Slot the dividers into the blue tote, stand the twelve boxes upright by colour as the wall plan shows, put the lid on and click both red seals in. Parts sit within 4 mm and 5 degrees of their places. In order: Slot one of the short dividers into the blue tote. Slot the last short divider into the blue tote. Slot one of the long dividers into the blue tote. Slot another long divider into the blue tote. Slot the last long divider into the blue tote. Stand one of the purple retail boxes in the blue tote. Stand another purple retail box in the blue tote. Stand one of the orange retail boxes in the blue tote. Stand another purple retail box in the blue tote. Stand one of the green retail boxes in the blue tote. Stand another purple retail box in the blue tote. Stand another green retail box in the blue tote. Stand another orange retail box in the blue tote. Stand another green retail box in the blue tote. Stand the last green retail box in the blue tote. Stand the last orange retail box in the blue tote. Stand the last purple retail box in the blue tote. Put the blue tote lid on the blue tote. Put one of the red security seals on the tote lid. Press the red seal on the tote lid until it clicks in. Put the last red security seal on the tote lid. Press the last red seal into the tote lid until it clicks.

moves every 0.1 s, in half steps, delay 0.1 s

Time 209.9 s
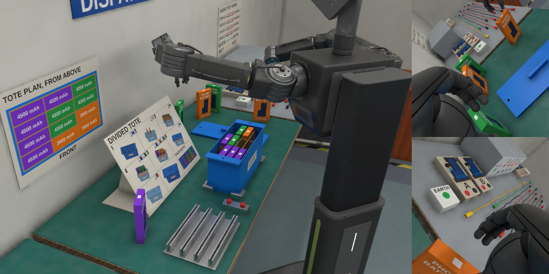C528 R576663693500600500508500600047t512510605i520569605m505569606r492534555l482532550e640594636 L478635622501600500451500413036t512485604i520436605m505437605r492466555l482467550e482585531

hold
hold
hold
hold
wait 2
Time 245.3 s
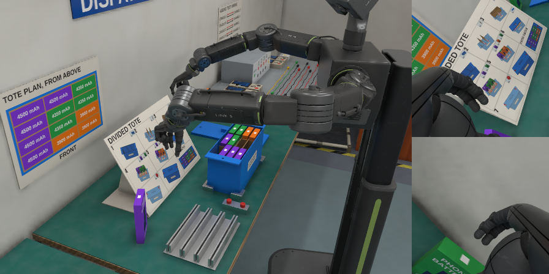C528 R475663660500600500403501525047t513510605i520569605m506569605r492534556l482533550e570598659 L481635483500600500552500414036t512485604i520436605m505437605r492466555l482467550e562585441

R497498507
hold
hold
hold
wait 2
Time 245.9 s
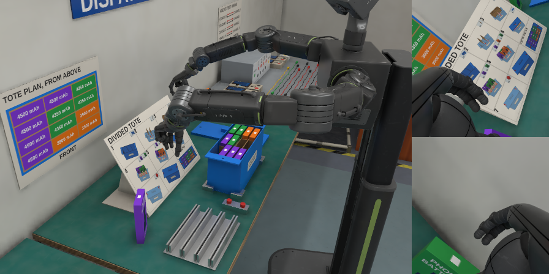C528 R474663661500600500403500524047t513510605i520569605m506569605r492534556l482533550e570598658 L481635483500600500552500414036t512485604i520436605m505437605r492466555l482467550e562585441

R503498497
hold
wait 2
R502528500t500504500i500497500m500497500
R502556500t500506500i500495500m500495500
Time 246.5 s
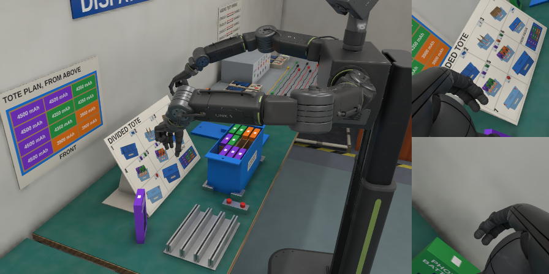C528 R474663660500600500403500524047t513510605i520569605m506569605r492534556l482533550e569598658 L481635483500600500552500414036t512485604i520436605m505437605r492466555l482467550e562585441

R502572500t500506500i500495500m500495500
R502566500t500505500i500495500m500495500e485534479
R504542499t500504500i500496500m500495500
R504520499t500504500i500496500m500495500
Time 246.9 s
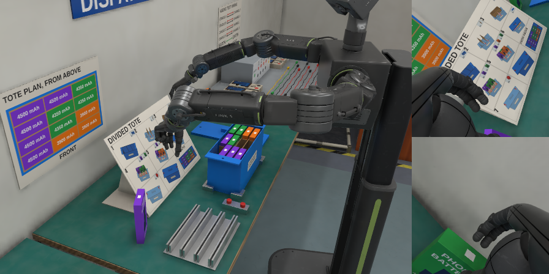C528 R474674660500600500403500524034t513516605i520562605m506563605r492534556l482533550e567604656 L481635483500600500552500414036t512485604i520436605m505437605r492466555l482467550e562585441

Rt500504500i500496500m500495500
Rt500505500i500496500m500495500
Rt500505500i500496500m500495500
Rt500505500i500496500m500495500
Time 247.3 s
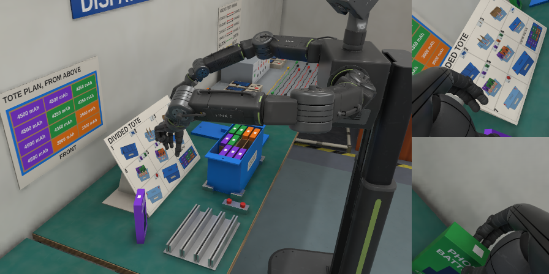C528 R474675660500600500403500524023t513521605i520557605m506557605r492534556l482533550e567604655 L481635483500600500552500414036t512485604i520436605m505437605r492466555l482467550e562585441

Rt500505500i500496500m500495500
Rt500500499i500496501m499500500
Rt500505499i500499500m500498499
Rt501513496i499497498m500494497r500500498l500500499
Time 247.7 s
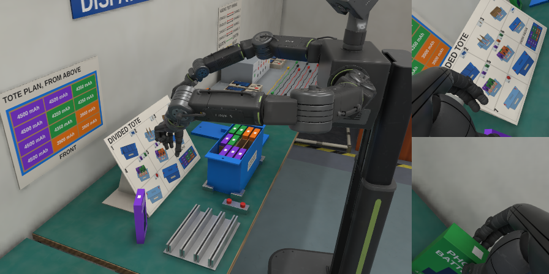C528 R474675660500600500403500524020t513522605i520554606m505555606r492534556l482533550e567604655 L481635483500600500552500414036t512485604i520436605m505437605r492466555l482467550e562585441

Rt502520494i499494497m500491496l501500498
Rt502521493i499492497m499490496r500500497
Rt501519493l501501498
Ri499491498r500500498l501500498
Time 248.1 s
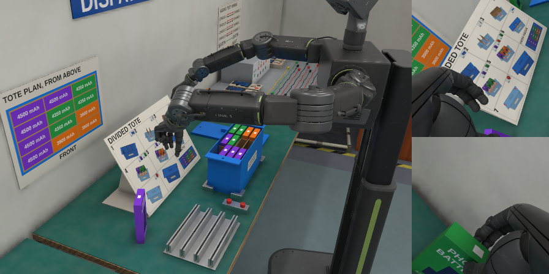C528 R474676660500600500403500524017t513525604i520555605m505554605r492534553l482533548e567604655 L481635483500600500552500414036t512485604i520436605m505437605r492466555l482467550e562585441

Rt501518494r500500498l500500498
Ri499491497r500500498l500500498
hold
Rr500500498l500501498
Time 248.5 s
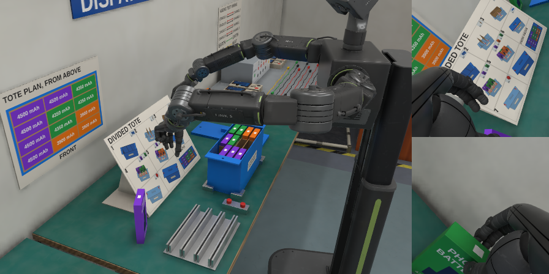C528 R474675660500600500403500524017t513525604i520554605m505554605r492534551l482533545e567604655 L481635483500600500552500414036t512485604i520436605m505437605r492466555l482467550e562585441

hold
hold
Rr500501499l501499501
hold
hold
Rl501499501
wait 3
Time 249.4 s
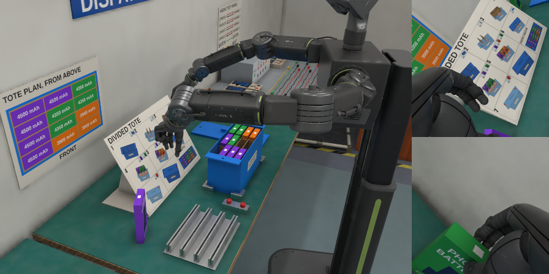C528 R474676660500600500403500524017t513525604i520554605m505554605r492534549l483532545e567604655 L481635483500600500552500414036t512485604i520436605m505437605r492466555l482467550e562585441

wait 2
R504482501
R504466501
R504442499
R505426497
R513412487
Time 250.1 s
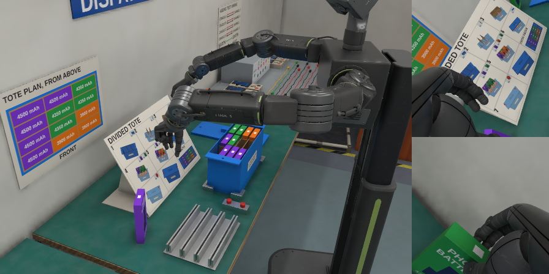C528 R474670660500600500403500524017t513525604i520554605m505554605r492534549l483532545e569600657 L481635483500600500552500414036t512485604i520436605m505437605r492466555l482467550e562585441

R522410472
R540414445500502500500e528438524
R554420424500504498500e534436523
R567424408500504498500e536434520
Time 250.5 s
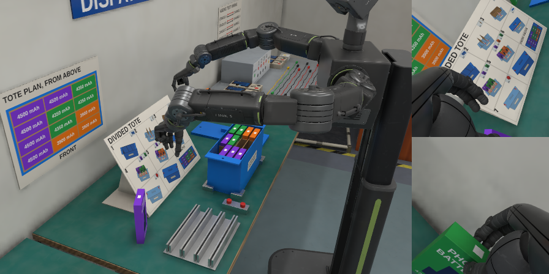C528 R477656655499600500403499525017t513525604i520554605m505554605r492534549l483532545e574591662 L481635483500600500552500414036t512485604i520436605m505437605r492466555l482467550e562585441

R571426403500504498500
R573428400500506498500
R571428401
R571428401500506498500
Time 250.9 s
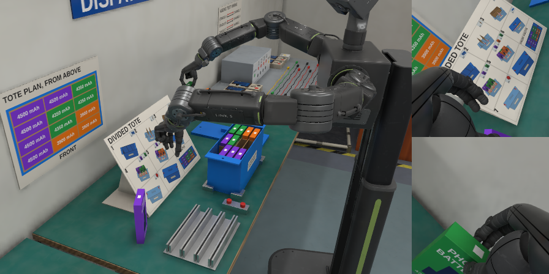C528 R488644639499600500404499528017t513525604i520554605m505554605r492534549l483532545e579582664 L481635483500600500552500414036t512485604i520436605m505437605r492466555l482467550e562585441

R571428401
R573434399500506498500e505454486
R574440396500506498500e497452478
R577452393500506498500e489454472
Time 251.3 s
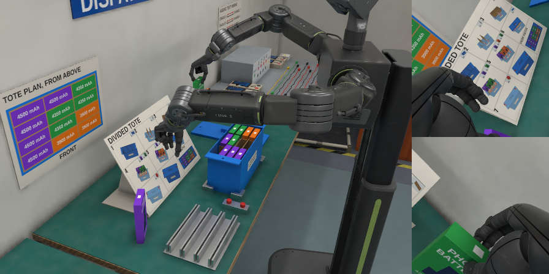C528 R499633623499600500405499531017t513525604i520554605m505554605r492534549l483532545e581575663 L481635483500600500552500414036t512485604i520436605m505437605r492466555l482467550e562585441

R578464389500506498500e482446459
R580482386e477438448
R582496386500506498500e476426432
R582506386e472422416
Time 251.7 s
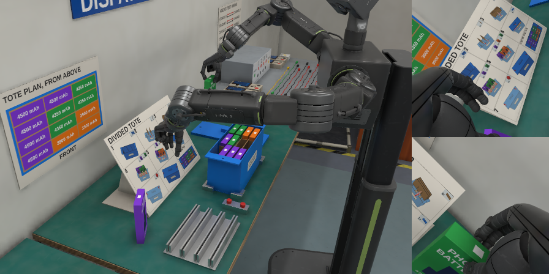C528 R512628605499600500406499534017t513525604i520554605m505554605r492534549l483532545e578565656 L481635483500600500552500414036t512485604i520436605m505437605r492466555l482467550e562585441

R584514387500506498500e471422402
R582516388500506498500e473422387
R582518388500506498500e473434379
R579516391500506498500e480436371
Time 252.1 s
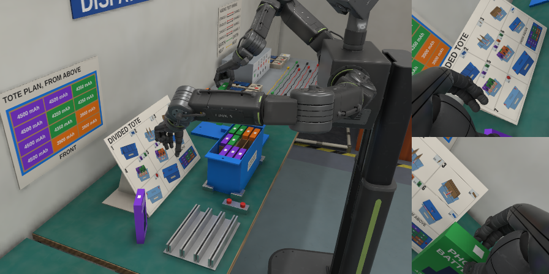C528 R524629586499600500407499537017t513525604i520554605m505554605r492534549l483532545e574552639 L481635483500600500552500414036t512485604i520436605m505437605r492466555l482467550e562585441

R576516398e481452377
R566514412500504498500e483468395
R552512432e485486421
R533508459
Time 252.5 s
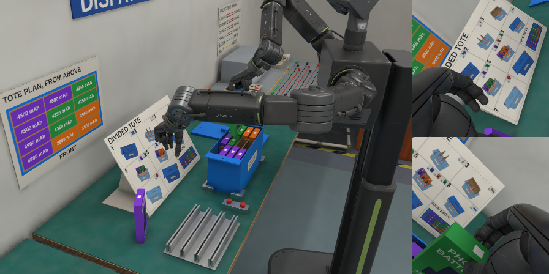C528 R536632570500600501408499539017t513525604i520554605m505554605r492534549l483532545e571546621 L481635483500600500552500414036t512485604i520436605m505437605r492466555l482467550e562585441

hold
hold
R504498501
hold
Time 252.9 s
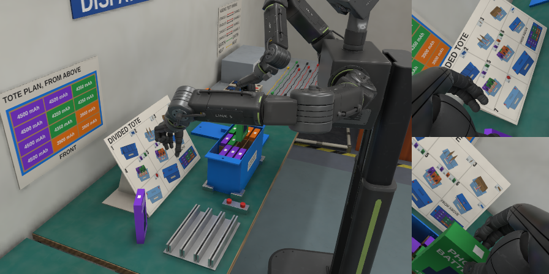C528 R539633566500600501408500540017t513525604i520554605m505554605r492534549l483532545e571545618 L481635483500600500552500414036t512485604i520436605m505437605r492466555l482467550e562585441

hold
R502512501
R500526502
R501538504
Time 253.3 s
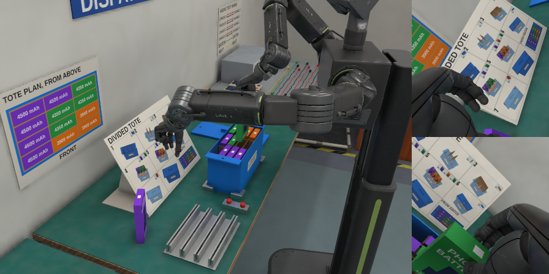C528 R539634566500600500408500539017t513525604i520554605m505554605r492534549l483532545e570546617 L481635483500600500552500414036t512485604i520436605m505437605r492466555l482467550e562585441

R501540504
R503538503
R502532501498498500500
R504522501
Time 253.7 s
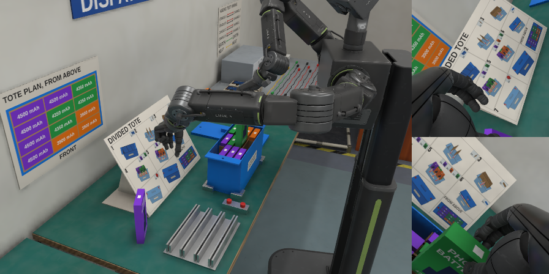C528 R538640566500600500408500539017t513525604i520554605m505554605r492534549l483532545e566550616 L481635483500600500552500414036t512485604i520436605m505437605r492466555l482467550e562585441

hold
hold
hold
hold
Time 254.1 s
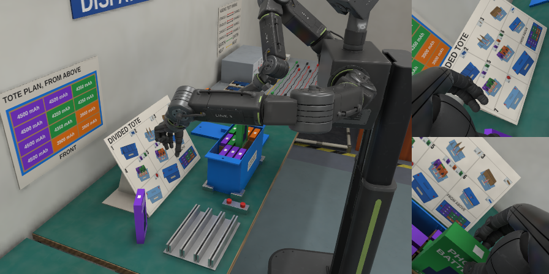C528 R539643566500600500408500539017t513525604i520554605m505554605r492534549l483532545e566550615 L481635483500600500552500414036t512485604i520436605m505437605r492466555l482467550e562585441

hold
hold
R501500504
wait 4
R502518501
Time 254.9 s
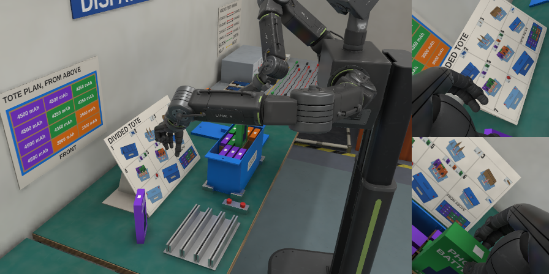C528 R538643566500600500408500539017t513525604i520554605m505554605r492534549l483532545e565551616 L481635483500600500552500414036t512485604i520436605m505437605r492466555l482467550e562585441

R502542501
R502572501e465542467
R500590502
R500598502
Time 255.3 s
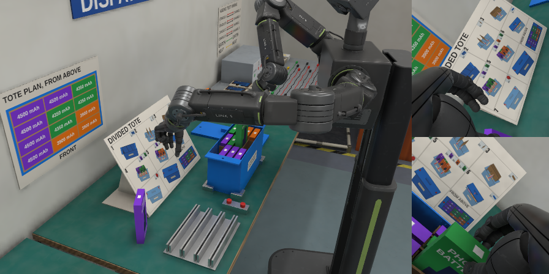C528 R538652566500600500408500539017t513525604i520554605m505554605r492534549l483532545e561556612 L481635483500600500552500414036t512485604i520436605m505437605r492466555l482467550e562585441

R503596503e454580478
R503582503500500502500e457584494
R505564503
R502538501
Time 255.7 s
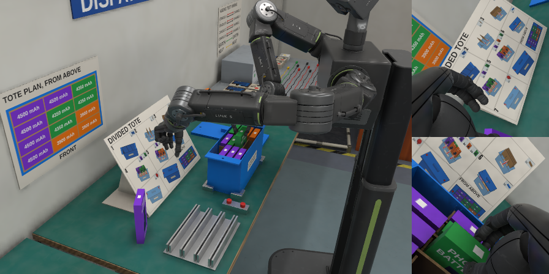C528 R538667566500600500408500539017t513525604i520554605m505554605r492534549l483532545e554569609 L481635483500600500552500414036t512485604i520436605m505437605r492466555l482467550e562585441

hold
hold
hold
hold
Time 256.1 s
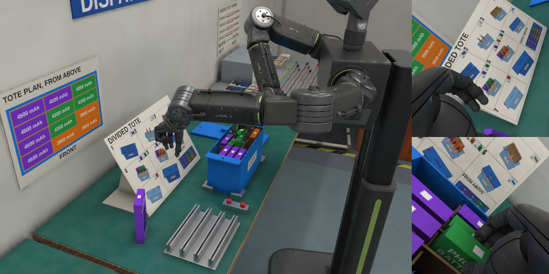C528 R538669566500600500408500539017t513525604i520554605m505554605r492534549l483532545e553571609 L481635483500600500552500414036t512485604i520436605m505437605r492466555l482467550e562585441

R503498503
Rt500509498i499496499m500495499l499500500
R503500503t499500500i500499500m500499500l500500501
R502500501t500499500i500501500m500501500l501500500
Rt500499500i500502500m500502500l501500500
R502496501t500499500i500503500m500502500
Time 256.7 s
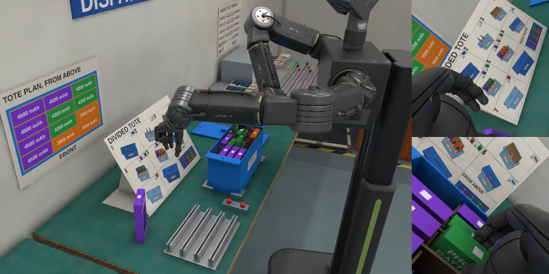C528 R538669566500600500408500539020t512522605i520555605m505555606r492534549l483532546e553571609 L481635483500600500552500414036t512485604i520436605m505437605r492466555l482467550e562585441

R502492501t500498500i500503500m500503500
R502486501t500492499i500508500m500508499r500500502l500500501
R502478501t500488499i500512500m500512499r500499504l500500503
R502468501t500490500i500509500m500510500r500499503l500500502
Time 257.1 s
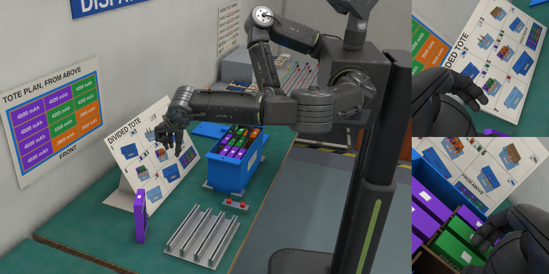C528 R538668566500600500408500539031t512518604i520562605m505561605r492534550l483532546e553570609 L481635483500600500552500414036t512485604i520436605m505437605r492466555l482467550e562585441

R502458501
R499452513500502500500r500500502l500500501
R494452534500504500500t500499500i500501500
R487462565500506500500e527464563
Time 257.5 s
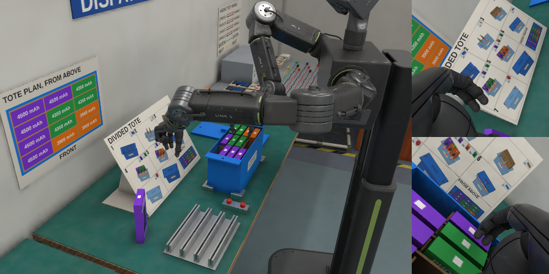C528 R538662567500600500408500539046t512510605i520568605m505569605r492533553l482532548e556565613 L481635483500600500552500414036t512485604i520436605m505437605r492466555l482467550e562585441

R478478598500510500500r500500502l500500501e532474583
R471492622500512500500e535484596
R468502635500512500500l500501501e540496608
R467504637500512500500e544518625
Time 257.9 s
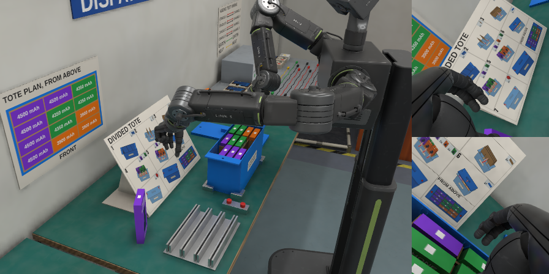C528 R534658582500600500410500544047t512510604i520569605m505569605r492533555l482532549e562561629 L481635483500600500552500414036t512485604i520436605m505437605r492466555l482467550e562585441

R467506637500512500500e551538636
R467506639500514500500e559554636
R467506639502514500500e569566634
R469506639502514501500e577574624
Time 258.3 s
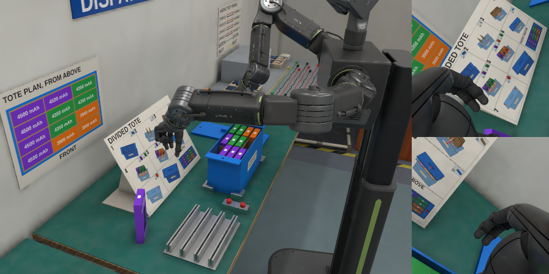C528 R528659605500600499413501550047t512510604i520569605m505569605r492534555l482533550e571568651 L481635483500600500552500414036t512485604i520436605m505437605r492466555l482467550e562585441

R469504639502514501500e585582615
R468506641500514502500e590586602
R468506641500514502500e585582583
R468506641500512502500e576572562
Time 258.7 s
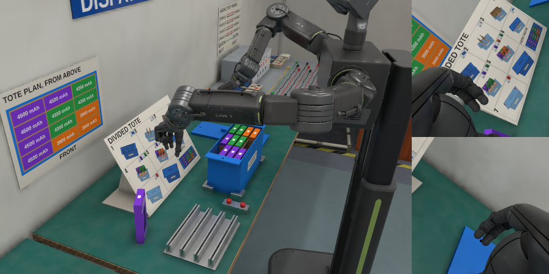C528 R522660627500600499417501556047t512510604i520569605m505569605r492534555l482533550e585582669 L481635483500600500552500414036t512485604i520436605m505437605r492466555l482467550e562585441

R467504639502512501500e564560546
R467504639502512501500e553550533
R467504637500514502500e536538520
R465504638500514502500
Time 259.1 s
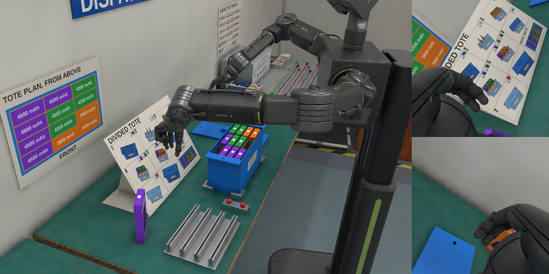C528 R516661650500600500421500562047t512510604i520569605m505569605r492534555l482533550e596591675 L481635483500600500552500414036t512485604i520436605m505437605r492466555l482467550e562585441

R464504636500514502500
R464504636500514502500
R464504636500512502500
R464502634500512502500
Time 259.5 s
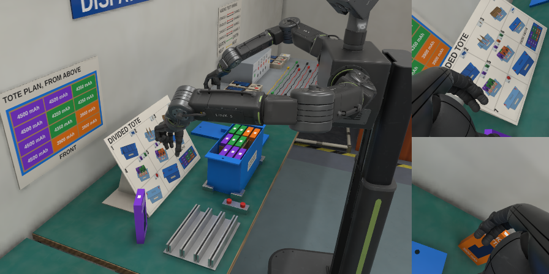C528 R510662673501600499427501568047t512510604i520569605m505569605r492534555l482533550e597593676 L481635483500600500552500414036t512485604i520436605m505437605r492466555l482467550e562585441

R465502632502512501500e468506487
R469500618502512501500e459504483
R472500599502510501500
R479498569
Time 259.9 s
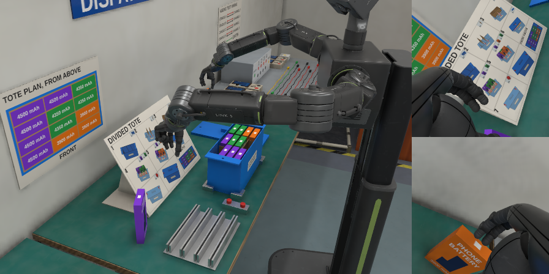C528 R505663694501600499431501573047t512510604i520569605m505569605r492534555l482533550e593594675 L481635483500600500552500414036t512485604i520436605m505437605r492466555l482467550e562585441

R486498536501504504500
hold
hold
hold
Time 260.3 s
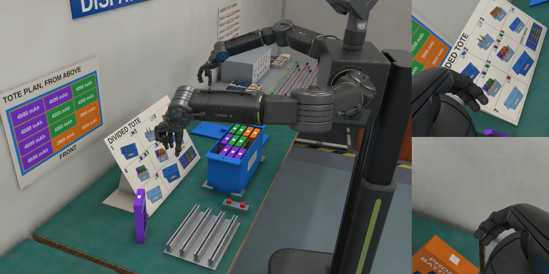C528 R503663701500600500433500574047t512510604i520569605m505569605r492534555l482533550e591595674 L481635483500600500552500414036t512485604i520436605m505437605r492466555l482467550e562585441

hold
R501498498
hold
R502514500t500505500i500495500m500495500
